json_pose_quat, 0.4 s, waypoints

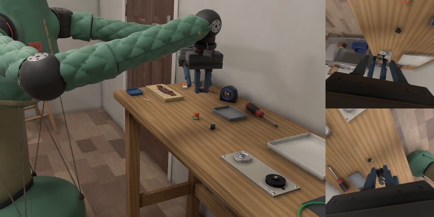R 869 -142 953, -2 3 -100, -86 -50 0, 21. L 854 -118 966, 33 -59 -74, 87 49 -1, 58. Camera 1084 -1211 1288, -29 89 -35, 95 32 3
{"right": {"position": [0.869, -0.142, 0.953], "rotation": [0.009, -0.867, 0.499, 0.015], "gripper": 0.021}, "left": {"position": [0.854, -0.118, 0.966], "rotation": [0.308, 0.468, 0.808, -0.184], "gripper": 0.058}}

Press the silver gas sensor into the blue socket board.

{"right": {"gripper": 0.000}, "left": {"position": [0.853, -0.119, 0.966], "rotation": [0.351, 0.494, 0.788, -0.113]}}
